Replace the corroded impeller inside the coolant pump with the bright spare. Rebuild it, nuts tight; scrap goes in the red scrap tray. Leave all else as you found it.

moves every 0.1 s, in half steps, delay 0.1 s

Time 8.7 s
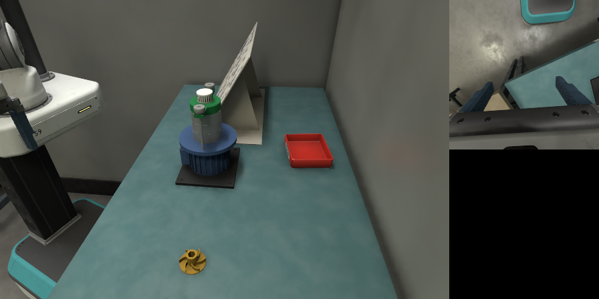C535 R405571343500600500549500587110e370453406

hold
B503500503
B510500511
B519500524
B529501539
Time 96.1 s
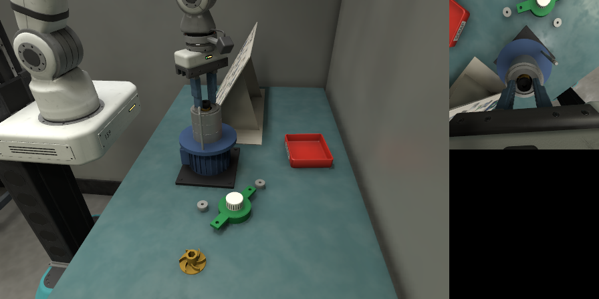C535 R486577406500600500413500451031e423450420

R500500500500618500500
R499500499500618500500
R500500500500618500500
R500498500500618500500
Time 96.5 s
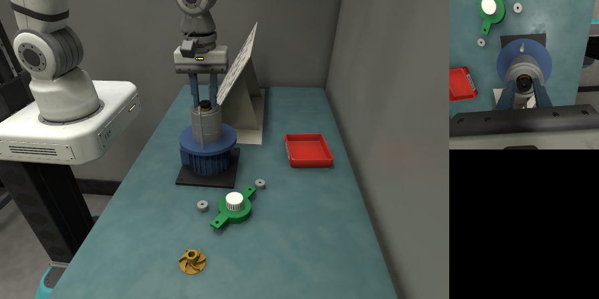C535 R485577406500600500405500531031e423450420

R500500500500616500500
R500500500500616500500
R500500500500618500500
R500500500500618500500
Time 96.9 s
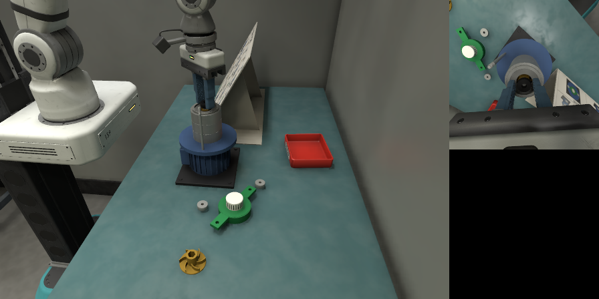C535 R486577406500600500459500591031e423450420

R500500500500618500500
R500500500501618499500
R500498500501618499500
R497498500500616500500
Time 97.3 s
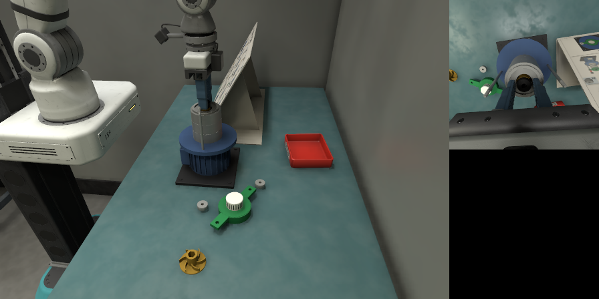C535 R486577406500600500540500592031e423450420

R500500500500616500500
R500500500500618500500
R500500500501618499500
R500500500501618499500
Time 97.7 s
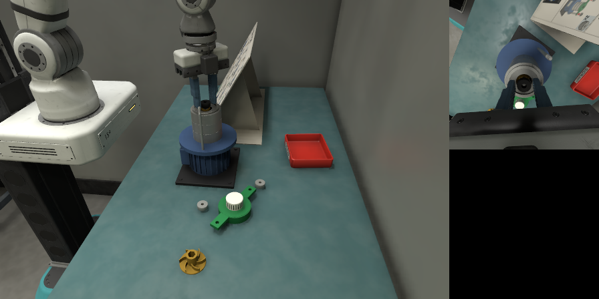C535 R485577406500600500595500532031e423450420

R500500500501618499500
R500500500501618501500
R500500500501618501500
R500500500500616500500
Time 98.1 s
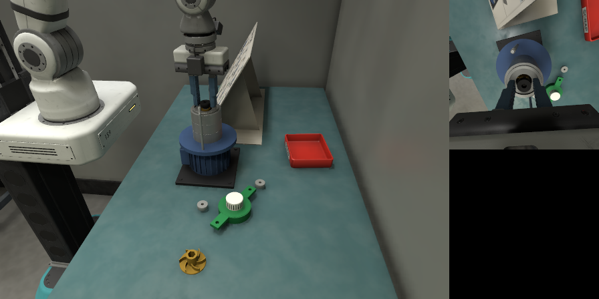C535 R485577406500600500587500451031e423450420

R500500500500616500500
R499498501500618500500
R500498500500610500500
R500500500500572500500
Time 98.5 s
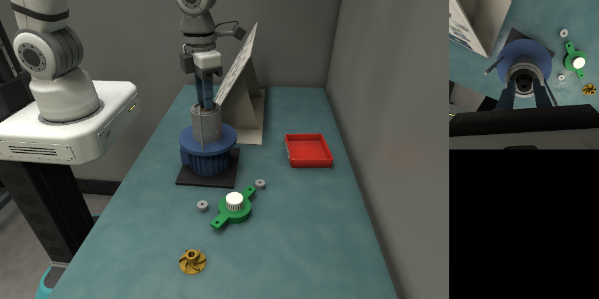C535 R485577406500600500523500403031e423450420

hold
hold
R500500500499500499469
hold
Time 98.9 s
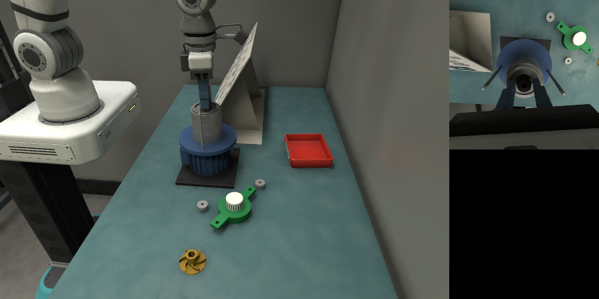C535 R485577406500600500502500400031e423450420

R500498500500500500500
hold
hold
hold
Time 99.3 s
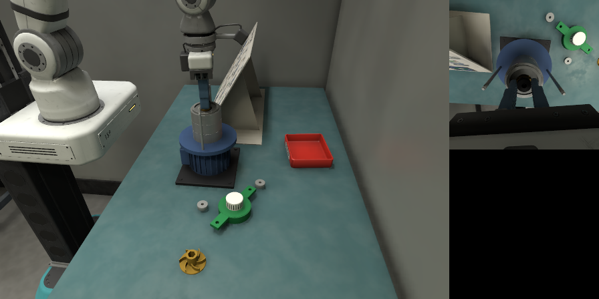C535 R485577406500600500501500400024e423450420

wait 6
R500496500500454500500
R500496500500410500500
R500496500500386500500
R500496500500386500500
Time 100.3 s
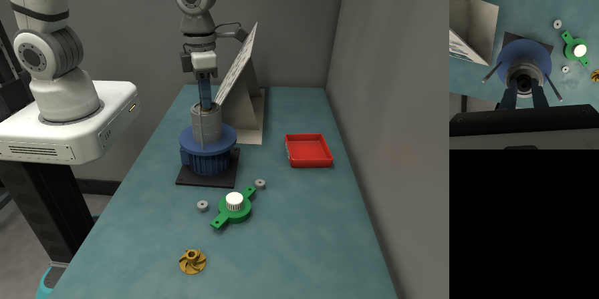C535 R485577406500600500540500409024e423450420

R500496500500386500500
R500496500500386500500
R500496500500384500500
R500496500500384500500
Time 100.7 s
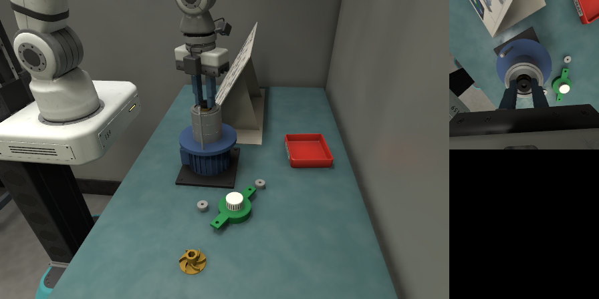C535 R485577406500600500594500466024e423450420

R500496500499386499500
R500496500499386499500
R500496500500386500500
R500496500500384500500
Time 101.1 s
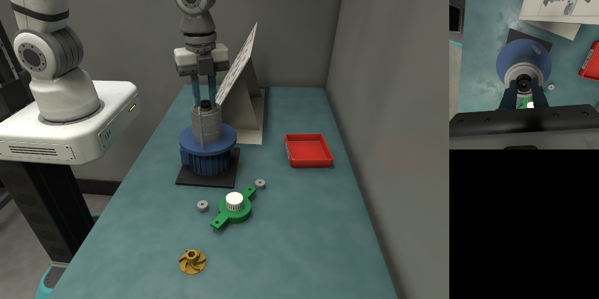C535 R486577406500600500589500545024e423450420

R500496500499384499500
R500496500499386499500
R500496500500386500500
R500496500499386501500
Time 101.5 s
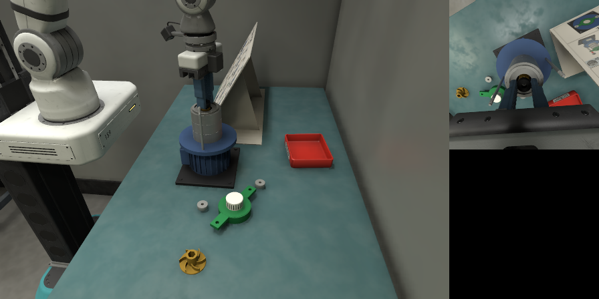C535 R486577406500600500529500596024e423450420

R500496500499384499500
R500496500499384499500
R500496500499386499500
R500496500497386500500
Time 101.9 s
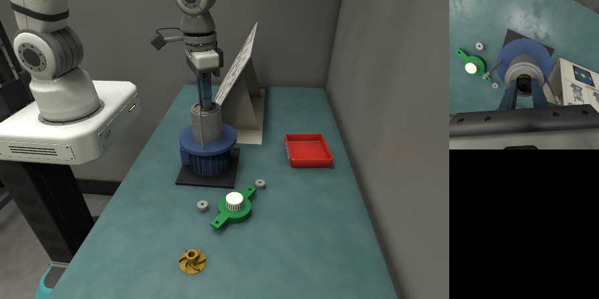C535 R486577406500600501450500586024e423450420

R500496500499386499500
R500496500499384499500
R500496500500384500500
R500494500499386499500
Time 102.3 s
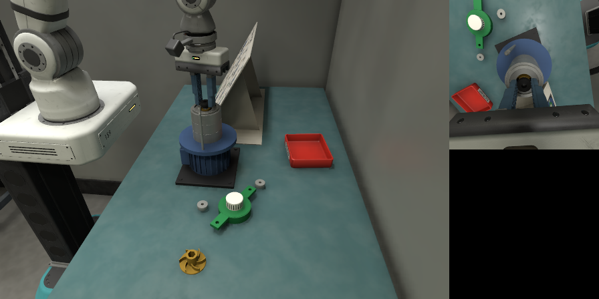C535 R486577406500600500403500523024e423450420

R500494500499386499500
R500492500500386500500
R500492500500386500500
R500496500500392500500
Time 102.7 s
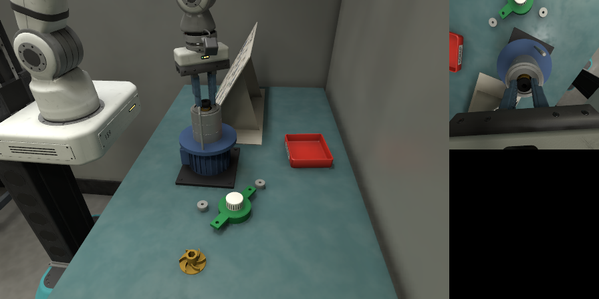C535 R486576406500600500416500445024e422450420

R500500500500430500500
R500500500500472500500
hold
hold
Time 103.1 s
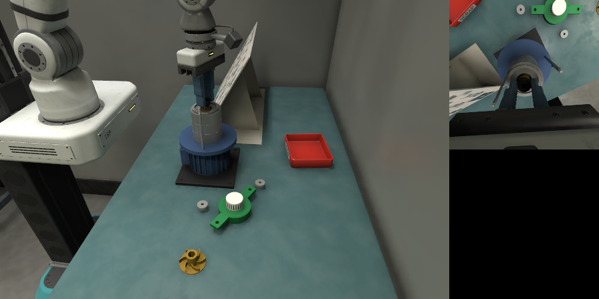C535 R486576406500600500445500416024e422450420

hold
hold
R500472500500506500500
R501446499500514500500
R513442495500524500500
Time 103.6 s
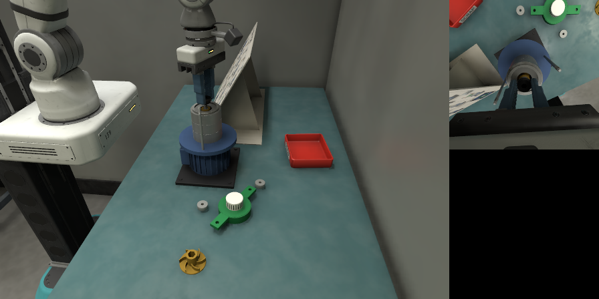C535 R486571406500600500442500419024e418449421

R527462492500532500500
R548500487500538500500
R562530483500538500500
R567556480500538500500
